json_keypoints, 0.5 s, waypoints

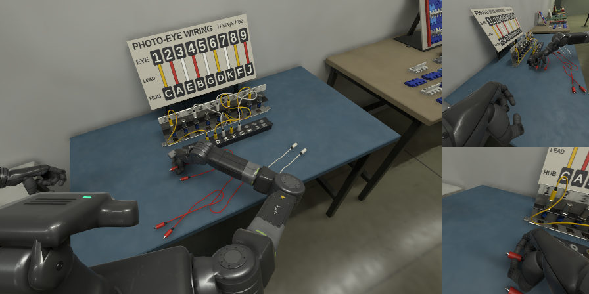R 540 -86 13, -10 46 -88, 97 23 0, 2, tips 18 34 106, 19 58 107, 7 45 63, -10 41 57, -21 41 52. L 432 269 162, -27 -39 -88, -82 57 0, 8, tips 17 -30 106, 18 -64 108, 6 -43 74, -10 -40 66, -21 -40 59. Base. Camera -78 -198 785, 67 -10 -74, -21 -98 -6
{"right": {"points": [552.3, -140.5, 118.5, 529.3, -88.1, 12.5, 550.4, -83.2, 12.5], "thumb": [17.7, 34.4, 105.6], "index": [18.7, 57.6, 107.4], "middle": [6.6, 44.6, 63.3], "ring": [-9.9, 41.1, 56.7], "little": [-21.5, 41.0, 51.8]}, "left": {"points": [464.0, 315.5, 267.9, 420.1, 277.2, 162.1, 443.4, 260.9, 162.2], "thumb": [17.1, -30.0, 106.0], "index": [18.0, -63.8, 107.6], "middle": [6.4, -43.1, 74.2], "ring": [-9.8, -40.3, 66.0], "little": [-21.3, -39.5, 59.2]}, "base": [0.0, 0.0, 0.000]}

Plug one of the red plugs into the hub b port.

{"right": {"points": [555.1, -139.8, 147.4, 532.9, -87.3, 41.3, 552.4, -82.7, 41.4], "thumb": [18.5, 40.6, 102.4], "index": [19.8, 50.9, 104.0], "middle": [6.6, 45.0, 62.6], "ring": [-9.9, 42.4, 55.9], "little": [-21.4, 41.8, 51.0]}, "left": {"points": [464.0, 315.6, 267.9, 420.0, 277.3, 162.1, 443.4, 260.9, 162.1], "thumb": [16.5, -29.4, 106.6], "index": [18.2, -64.4, 107.9], "middle": [6.4, -43.2, 74.3], "ring": [-9.9, -41.1, 65.4], "little": [-21.0, -39.6, 59.3]}, "base": [0.2, 0.1, 0.000]}
